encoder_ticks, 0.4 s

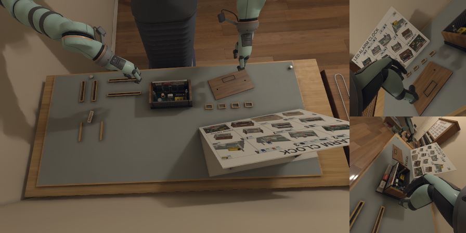R joints 76 64 -62 106 111 -61 3, 511 -118 148, 2 1 -100, 38 93 2, 16, tips 13 25 105, 18 54 105, 3 54 105. L joints 86 89 -89 135 61 -71 109, 467 268 126, 8 0 -100, -99 -8 -8, 22, tips 13 -15 91, 14 -63 91, 5 -36 61. Torso joints 217. Base. Camera 813 46 682, -27 -3 -96, 5 100 -5
2915,2775,1339,3250,3307,1350,2087,16,13,25,105,18,54,105,3,54,105,3025,3059,1036,3579,2745,1236,3284,22,13,-15,91,14,-63,91,5,-36,61,217,0,0,2048

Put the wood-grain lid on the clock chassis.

2898,2904,1333,3354,3202,1393,2297,16,12,26,105,17,53,105,3,53,105,2966,2964,994,3572,2626,1109,3500,28,13,-11,91,13,-67,91,5,-36,63,215,0,0,2048
